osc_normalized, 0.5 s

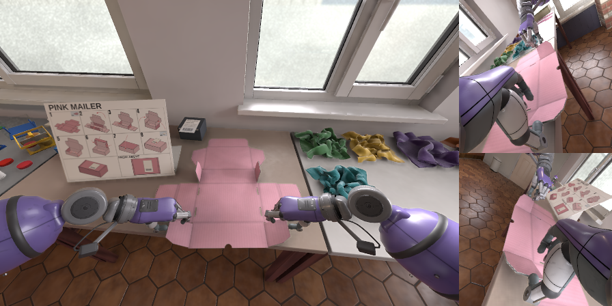R 360 -149 840, 5 22 -98, 24 95 22, 25, tips 15 18 107, 17 73 107, 6 44 75, -10 40 66. L 356 158 841, 6 -21 -98, -26 94 -21, 25, tips 15 -18 107, 17 -72 107, 6 -44 74, -10 -40 66. Base. Head 0 43. Camera 172 0 1307, 73 0 -68, 0 -100 0

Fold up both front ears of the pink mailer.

[-0.001, -0.122, -0.141, -0.037, 0.006, 0.025, 0.61, 0.007, 0.017, -0.009, 0.000, 0.000, 0.000, 0.000, 0.000, 0.000, 0.000, 0.000, 0.000, -0.002, 0.123, -0.139, 0.028, -0.006, -0.022, 0.62, 0.007, -0.016, -0.009, 0.000, 0.000, 0.000, 0.000, 0.000, 0.000, 0.000, 0.000, 0.000, 0.000, 0.000, 0.000, 0.000, 0.000]
